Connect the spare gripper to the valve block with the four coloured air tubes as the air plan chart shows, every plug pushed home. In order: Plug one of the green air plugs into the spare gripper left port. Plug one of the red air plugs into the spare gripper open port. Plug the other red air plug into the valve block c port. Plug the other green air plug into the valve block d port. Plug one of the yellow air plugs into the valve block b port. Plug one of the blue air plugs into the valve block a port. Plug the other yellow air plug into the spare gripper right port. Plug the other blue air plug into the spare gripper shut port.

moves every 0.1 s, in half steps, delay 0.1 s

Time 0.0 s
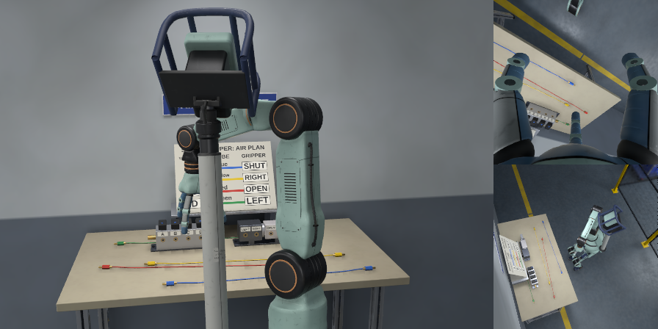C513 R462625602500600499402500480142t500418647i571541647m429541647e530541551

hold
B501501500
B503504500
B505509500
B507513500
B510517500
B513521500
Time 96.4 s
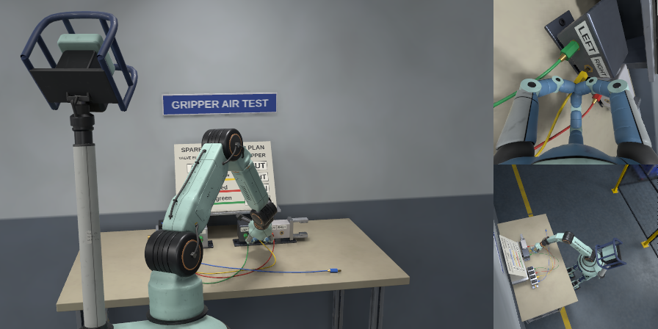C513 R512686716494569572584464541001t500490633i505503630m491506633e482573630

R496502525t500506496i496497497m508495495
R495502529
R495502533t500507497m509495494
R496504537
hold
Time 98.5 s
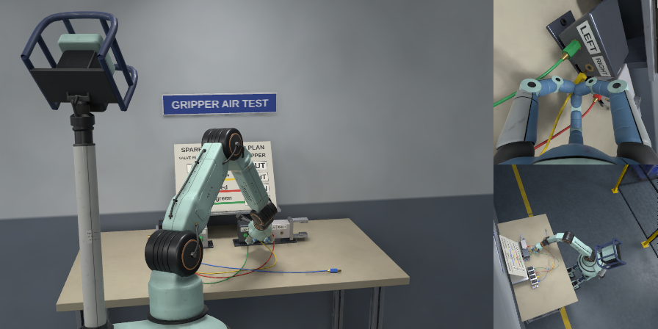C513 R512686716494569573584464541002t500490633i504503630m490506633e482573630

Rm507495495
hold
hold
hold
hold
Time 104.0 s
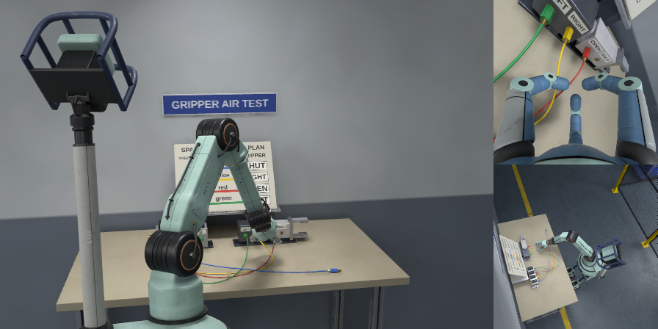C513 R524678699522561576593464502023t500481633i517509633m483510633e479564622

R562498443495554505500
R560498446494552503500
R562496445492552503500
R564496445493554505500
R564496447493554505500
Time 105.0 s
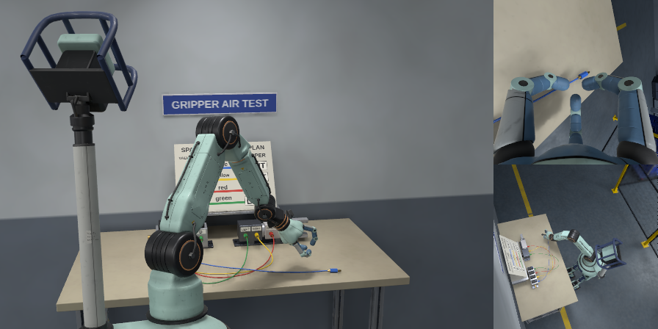C513 R559678668567572520558468425023t500481633i517509633m483509633e479562619

R543542491494538503500
R530536497496524501500
R520528501498512500500
R511516502500504500500
R504506501
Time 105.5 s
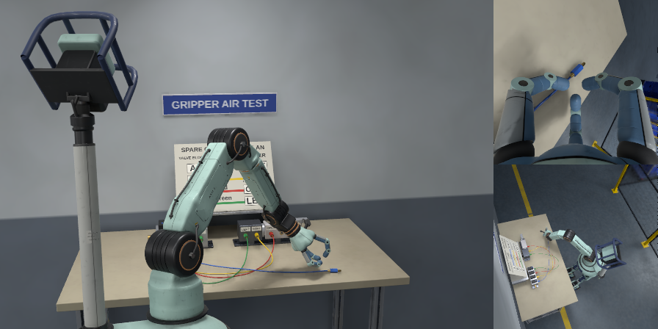C513 R569688665568574501538466414023t500481633i517509633m483509633e487572626

hold
hold
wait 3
R510508498500502500500
R520516499
R526524498
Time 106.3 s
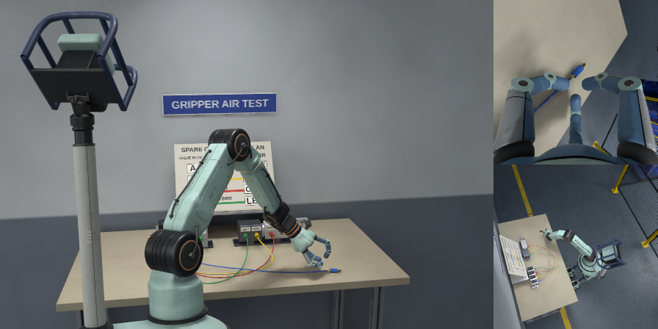C513 R570688665568573501537466414023t500481633i517509633m483509633e488573627

R528526498
R520526499
R510522500
R504518501500500500500
R502514500t500505500i496498500m504498500
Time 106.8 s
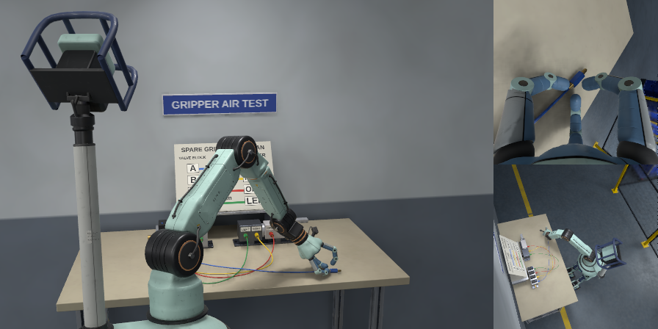C513 R575695664568573500537466413023t500481633i517509633m483509633e493579629

R500510500
R500508500t500505500i496498500m504497500
R500508500t500504500i496498500m504497500
R500508498t500504500i496498500m504497500
R500508498t500504500i496498500m504497500
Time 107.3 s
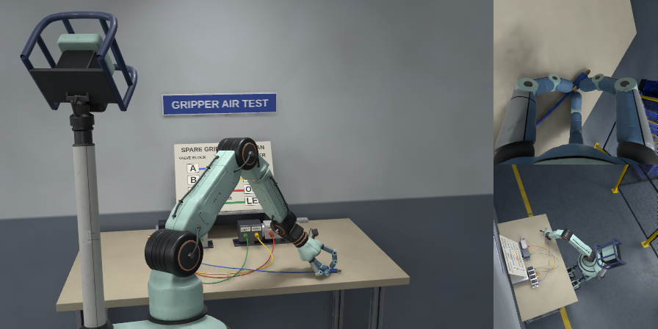C513 R575697664568574500537466413012t500487632i513507633m488508632e494580630

Rt500504500i496498500m503497500
R502506500t500499500i499499499m500498499
R502504500t500502498i496498497m503497497
Rt500504497i493496495m505495495
Rt500505497i492496495m507495495
R502502500t500505496i493496496
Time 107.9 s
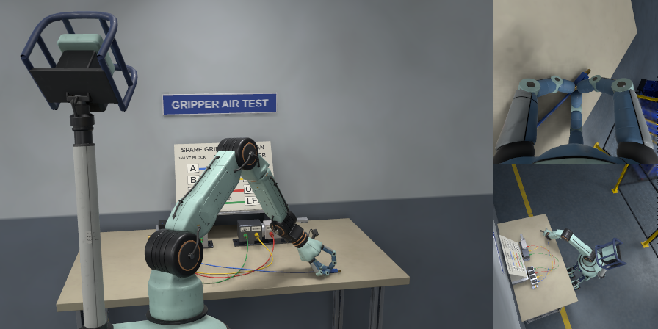C513 R575697664568574500537466413006t500490633i509505631m491506633e494580630

Ri495497497m507495494
Rt500505497i494497497
R500500500i497498499m506495496
Rt500505497i496498498m506495495
Ri497498499m506495496
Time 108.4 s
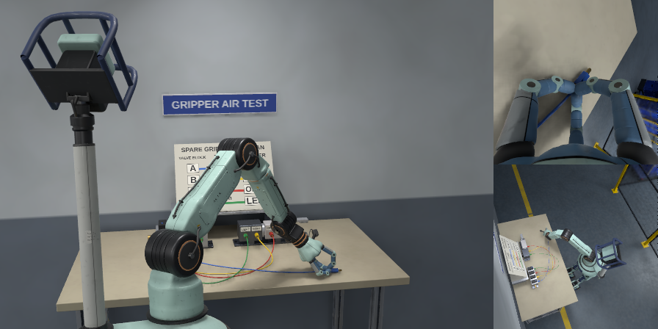C513 R576697664568574500537466413002t500490632i506503630m492506633e494581630

R500498500t500504498i498499499m505496496
R498486502500498500500
R497472505500496500500
R493460507500484500500
R493454509500472500500
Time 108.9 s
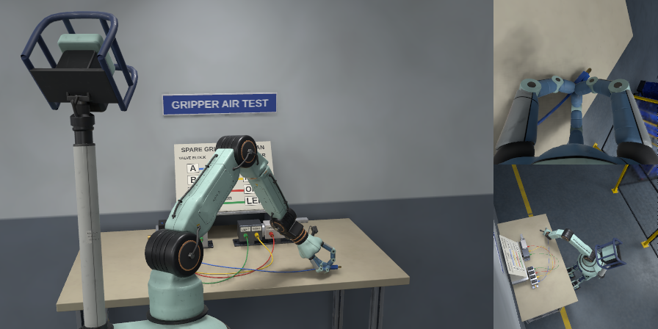C513 R575693665568574502540466415002t500491633i506503630m492506633e493578629

R488446514500462500500
R483440519500454500500
R474450528500454500500t500505497i497498498m506495495
R471464535500458500500t500506496i496498497m507494494
R472478537500462500500t500505497i496498498m506495495
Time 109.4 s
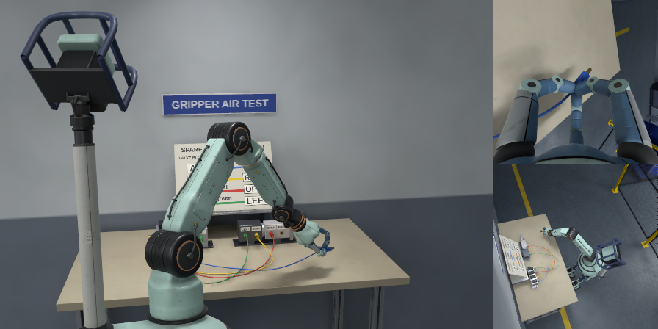C513 R570679672562573528569466436001t500491633i506503630m492506633e488567620

R473490535500466500500t500506496m507494494
R473494535502468500500i496497497
R473496537502468500500
R470498541500466500500
R469502544500464500500
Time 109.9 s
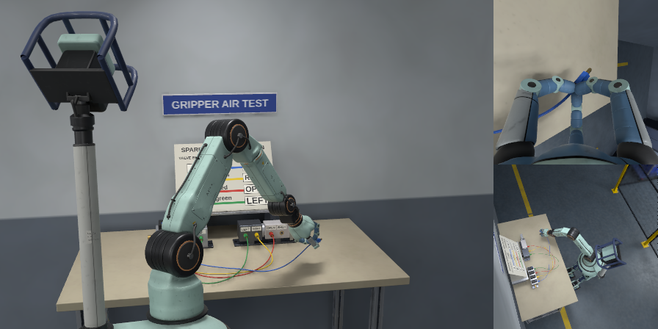C513 R562676682551573546585466460001t500491633i506503630m492506633e486564618

R463502546502458500500t500505497i496498498m507494495
R460502551502454500500t500506496m507494494
R458502555500452500500i496497497
R457502558500450500500i495497497
R457502558502450502500
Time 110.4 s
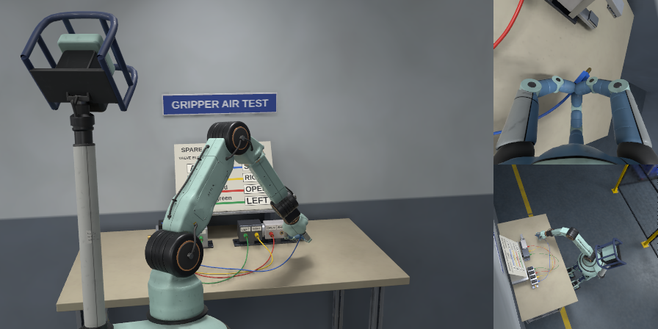C513 R552677697529572563594465497001t500491633i506503630m492506633e488566619

R459502557502450502500
R463512557500450500500
R466522554502450500500
R478534542502458500500
R490542528502472500500
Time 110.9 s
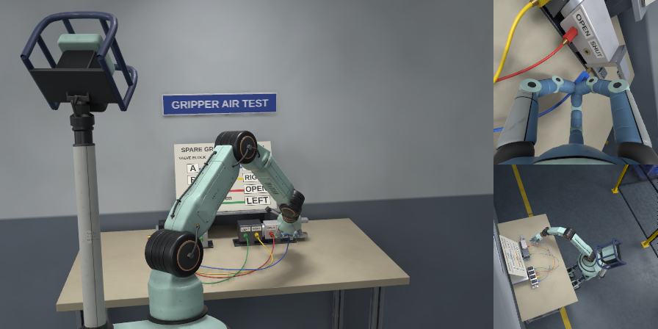C513 R540680712498572569586466538001t500491633i505503630m492506633e493574625

R495532521502484500500t500505497i496498498m507495495
R497516521i498499498m505495495
R498504514
R499502506
R500500502
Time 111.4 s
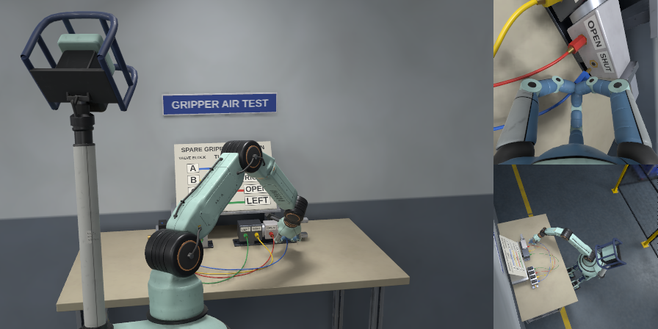C513 R539686717491572569581465546001t500491633i506503630m492506633e497582629

hold
hold
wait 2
R497502509498502500500
R494502515498504500500
R494500515
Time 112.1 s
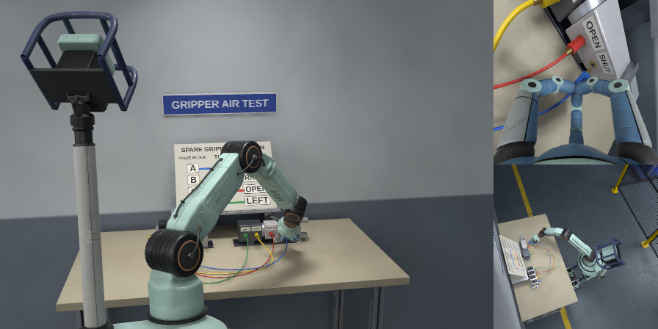C513 R539686718492572569582466546001t500491633i506503630m492506633e497583630

R498500511
R499500508
R500500510
R498500514
R497500517
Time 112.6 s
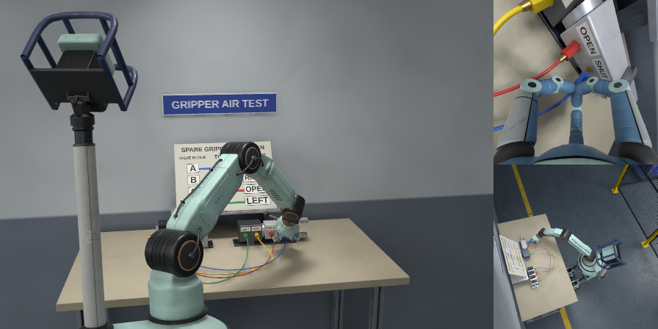C513 R538686721492572569582466545001t500491633i506503630m492506633e496584631

R495500519i497498498m507495495
R495500521t500506497i496497498m507494495
R496500523500500500500t500506496i495497498m508494494
R494500525t500507496
R495502521
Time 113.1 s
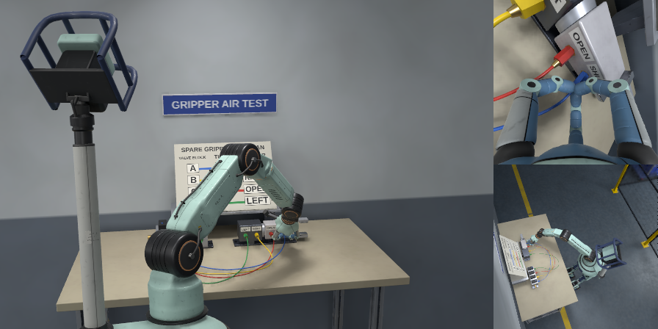C513 R538686724492573568582466545001t500490633i505502630m491505633e496585632

R497500517
R498500511
R498500502
R500500498
R501502494
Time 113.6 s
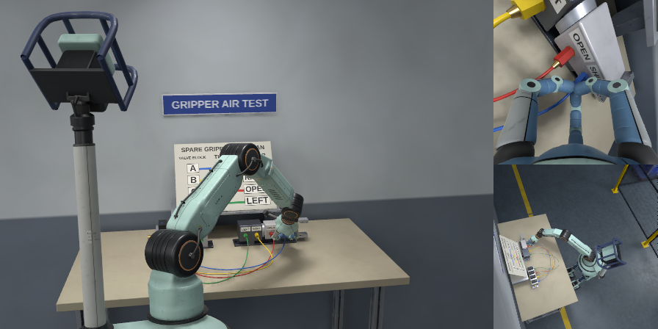C513 R538686724492572569582466545001t500490633i505503630m491505633e496585632

hold
Rt500505497i498499499m506496496
R499500496t500506496i497498498m507495495
Ri496498497m508494494
R502500498t500507495i495497496m508494493
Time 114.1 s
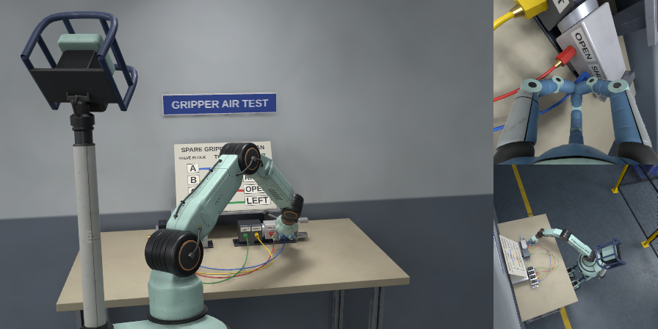C513 R538686723492572569582466545001t500491633i505503631m492506634e496585632

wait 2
R500500500t500506496i495497497
Rt500502497i499499498m504496495
Rt500495499i506503501m497500498
R501498496t500490501i511506502m492503499
R502486486t500490501m491504500
R502474475t500494500
R504458463
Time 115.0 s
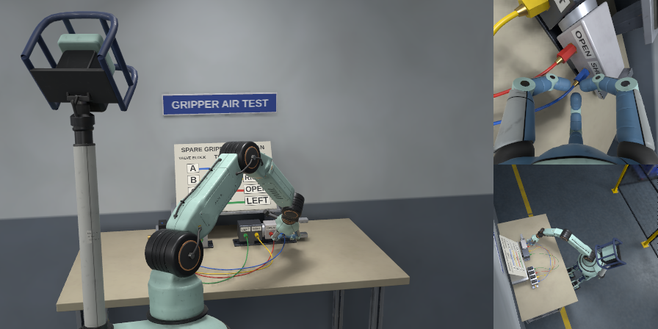C513 R538685722493572569582466545016t500483633i513508632m487508632e496584631

R507444454t500496499i504503500m496502500
R507436452t500486502i514508503m486508503
R505436457t500483506i516509506m485509506
R507434458t500486506m487507506
R505434459
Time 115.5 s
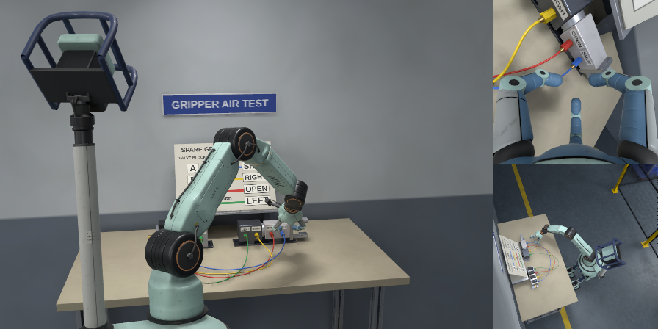C513 R540669709493572569582465545050t500467636i528516637m471517637e492571622

R504440465
R505450471t500499501i501501501
R505466481
R502478488
R501488494
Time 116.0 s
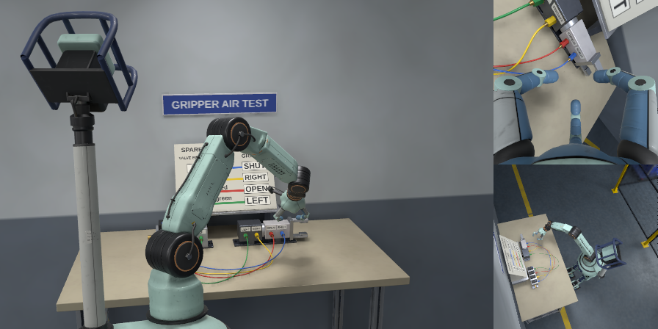C513 R541655701493572569582466545059t500463640i533519639m467519639e488562614

R502496498
hold
hold
hold
hold
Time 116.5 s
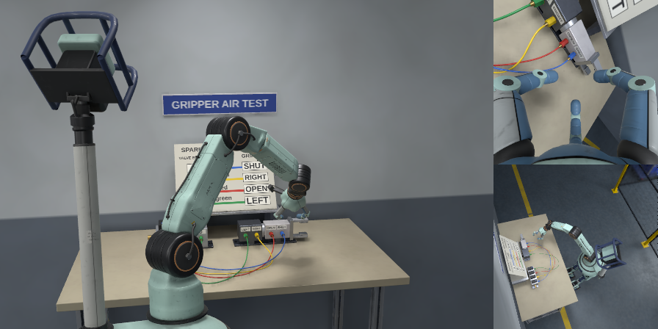C513 R541654701492572569582466545059t500462640i533519639m467519639e487561613

hold
hold
hold
hold
hold
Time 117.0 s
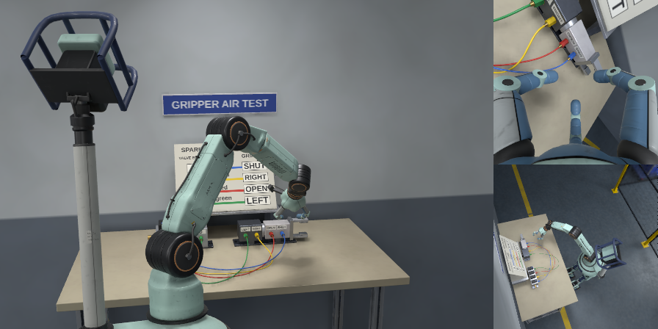C513 R541654701492572569582466545059t500462640i533519639m467519639e487561613

done
